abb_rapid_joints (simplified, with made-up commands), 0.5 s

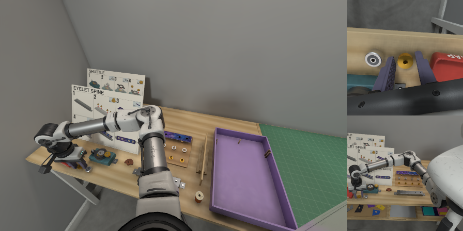R joints 16 91 -96 98 -90 84 -80, 684 286 14, 1 0 -100, 31 95 1, 34. Torso joints 591. Base. Camera 250 -28 591, 71 -25 -65, -33 -94 0
MoveAbsJ [15.7,91.1,-95.9,97.6,-90.1,83.7,-80.4], v10, fine, tool0;
g_MoveTo 34.4;
Set_torso [591.4];
Set_base [0.0,0.0,0.0];

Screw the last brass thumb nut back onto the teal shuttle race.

MoveAbsJ [15.7,91.3,-96.1,97.9,-90.4,83.6,-80.0], v10, fine, tool0;
g_MoveTo 0.4;
Set_base [0.0,-0.1,0.0];
